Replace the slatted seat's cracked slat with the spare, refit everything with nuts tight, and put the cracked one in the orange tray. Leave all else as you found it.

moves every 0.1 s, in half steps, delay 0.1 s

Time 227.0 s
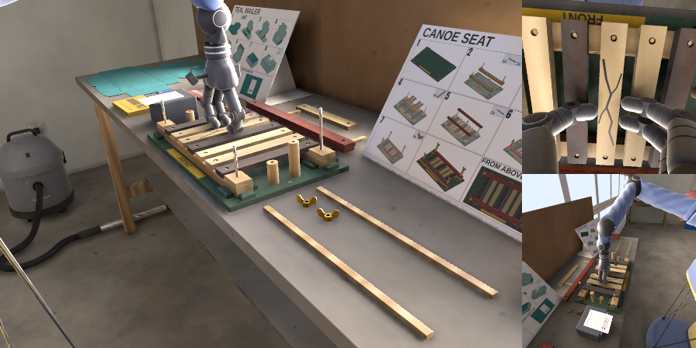C525 R471593515500600500450500587029t500473658i515525660m485525660e497466418

Rt500502501i500495500m500495500
Rt500498500i500500501m500499500
Rt500500499i500499499m500499499
Rt500502499i500499499m500499499
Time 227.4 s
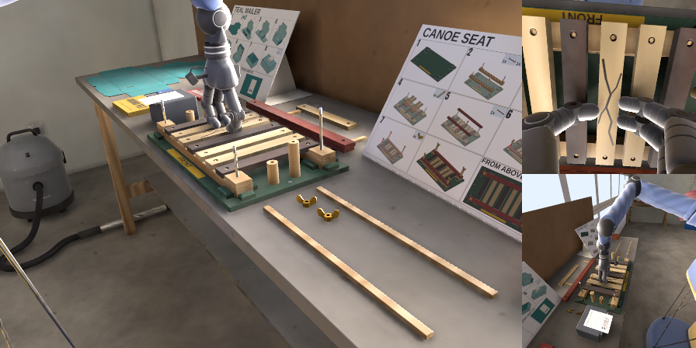C525 R471593515500600500450500587027t500474658i515523660m485523660e497466418

Rt500503500i500498500m500498500
Rt500503500
R498502499
R498496499
R498488499
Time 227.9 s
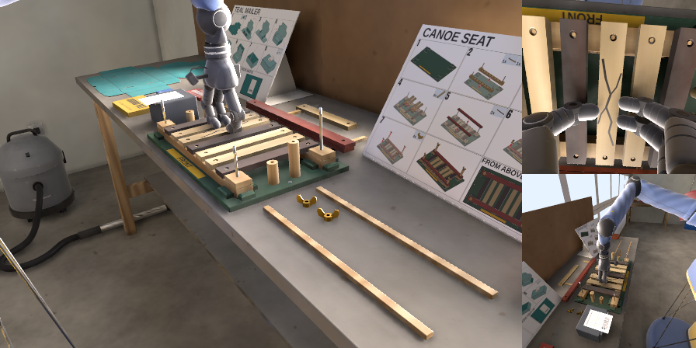C525 R471593515500600500450500587026t500474658i515523660m485523660e497467418

R498480499
R497472501t500504499i500496499m500496499
R497468501t500505498i500496498
R497468501i500496498m500495498
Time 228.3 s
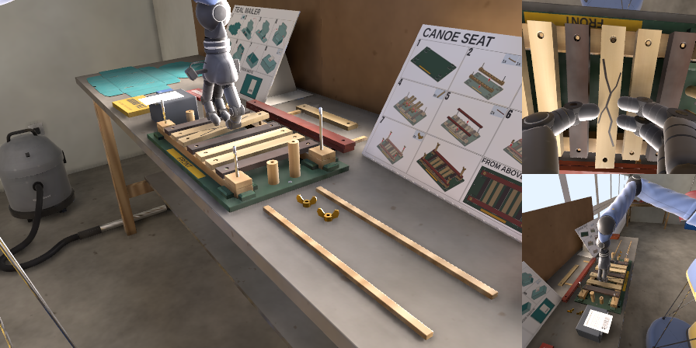C525 R471589515500600500450500587025t500475659i515521660m485523661e497465417

R497478501t500505498i500497499m500493497
R497490501t500504498i500497499
Rt500503499i500497499m500496499
Rt500500502i500499502m500499502
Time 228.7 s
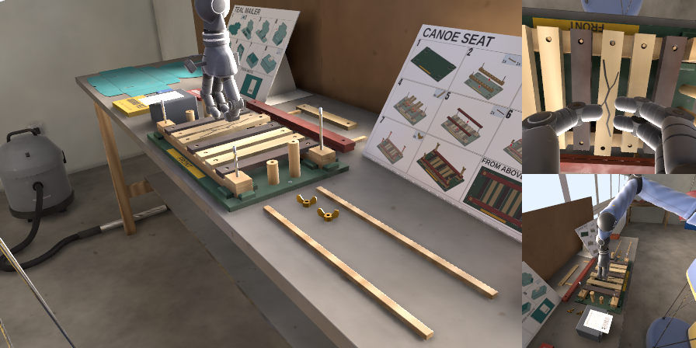C525 R471586515500600500450500587013t500480656i515516658m485516658e496463416

Rt500502502i500497502m500497502
Rt500503502m500497502
Rt500505500i500495500m500495500
Rt500505500i500495500m500495500
Rt500504500i500495500m500495500
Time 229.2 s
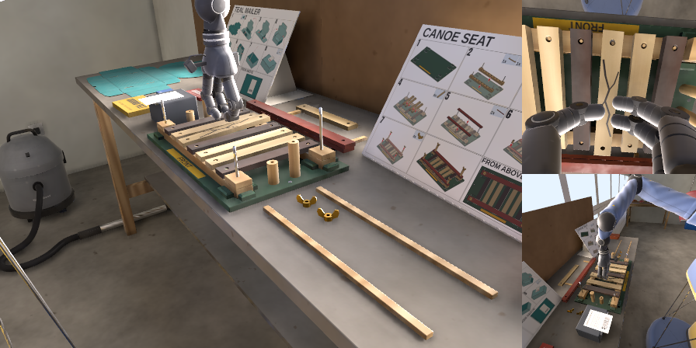C525 R471586515500600500450500587008t500483658i515514660m485513660e496463416

Rt500504500i500495500m500495500
R496498498t500495500i500507500m500508500
R491496496502502496500t500485500i500517500m500517499
R486496492502504494500t500482502i500517500
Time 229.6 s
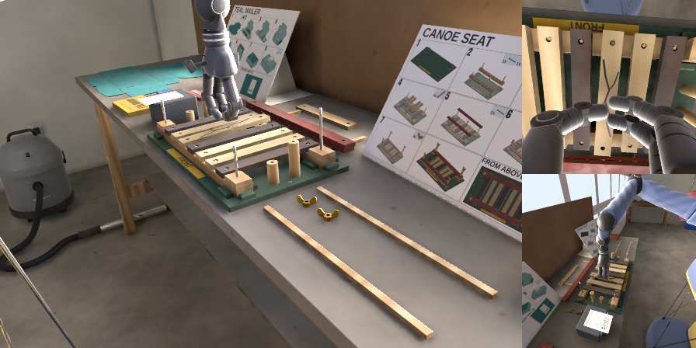C525 R471586515500600500450500587005t500484658i515512660m485512660e496462416

R483496488502504494500i500514500m500514500
R485496489502504494500
R490496493502502496500
Rt500500499
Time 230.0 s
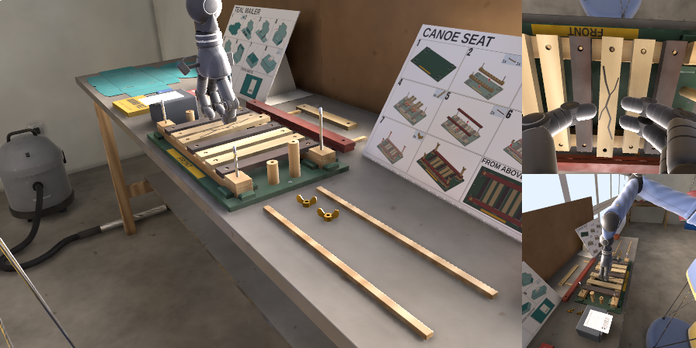C525 R468586513504600502453500588037t500469660i515529660m485529660e496462415

hold
hold
Rt500500499
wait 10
R497498503
hold
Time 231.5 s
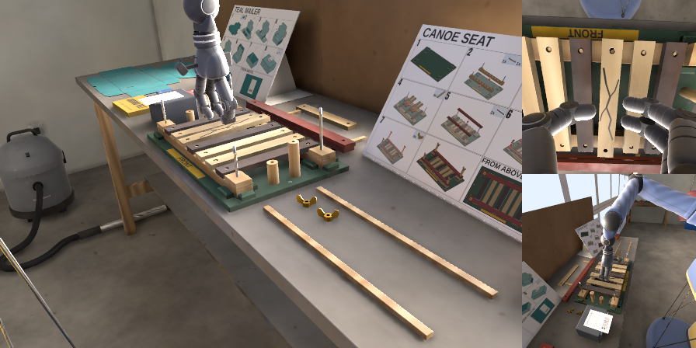C525 R468586513504600502453500588038t500469658i515530660m485530660e496462415

hold
R497500501
R497506501
R497514501
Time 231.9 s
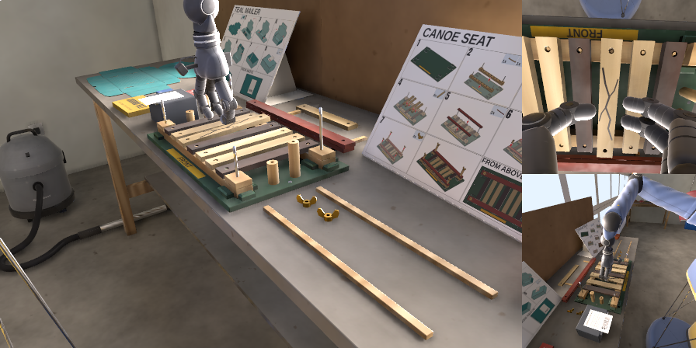C525 R468586513504600502453500588038t500469658i515530660m485530660e496462415

R496518500
R496518500
R496514500
R497510501
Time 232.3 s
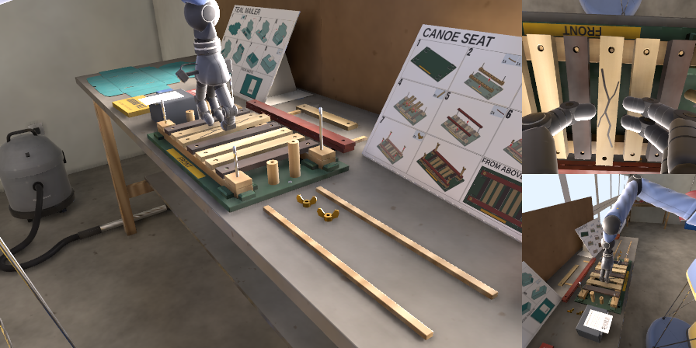C525 R468590513504600502453500588038t500469658i515530660m485530660e497465416

R497508501
R498506499
hold
R497500501
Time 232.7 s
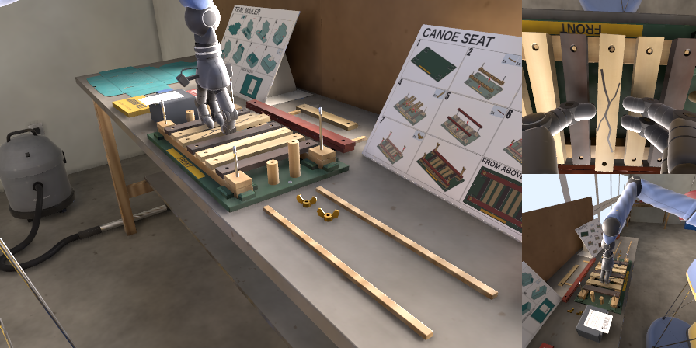C525 R468592513504600502453500588038t500469658i515530660m485530660e497466416

R497498501
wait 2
Rt500505500i500495500m500495500
hold
Ri500495500m500495500
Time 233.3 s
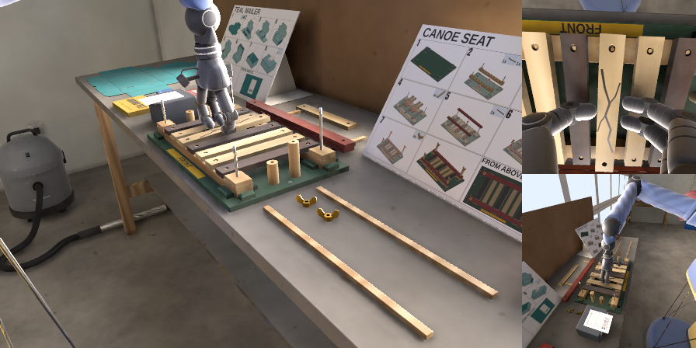C525 R468592513504600502453500588033t500471658i515527660m485528660e497466416

Rt500503500i500495500m500495500
Ri500495500m500495500
Rt500498500i500499500m500499500
Rt500501499i500498499m500499499
Rm500499499
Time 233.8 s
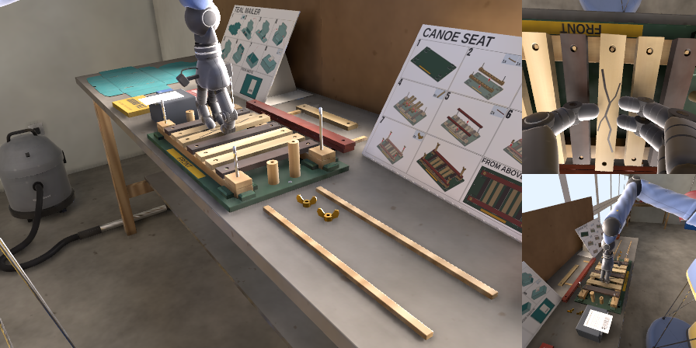C525 R468592513504600502453500588027t500473658i515523660m485523660e497466416

Rt500503499i500497499m500497499
hold
Rt500503499
R497498501
R497494501499500502500
R497490501498500504500
R499488502497500503500e497492501
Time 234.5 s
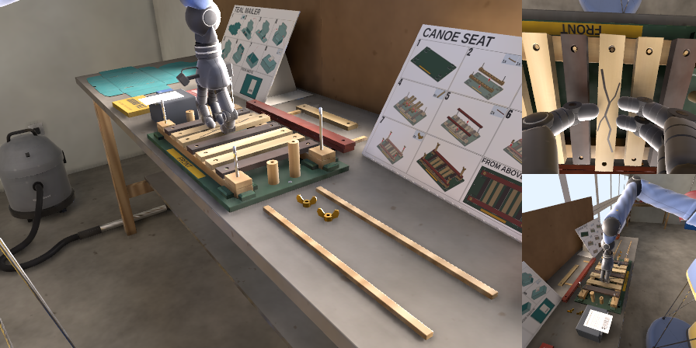C525 R468591513503600502453500588026t500473659i515522660m485522660e497466416

R499486502497500503500t500505498i500496499m500496499
R497486501498500504500
R497488501498500504500
R497486501t500507497i500495498m500495498
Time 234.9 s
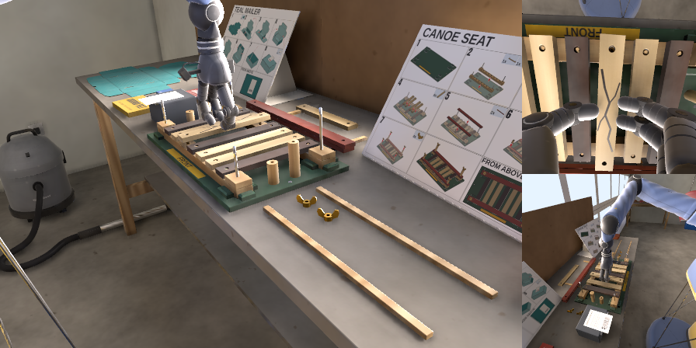C525 R468589513501600501453500588026t500473659i515522660m485522660e497465416

R497482501
R497480501t500508497i500494498m500494498
R497480501
Rt500509496i500493497m500493497
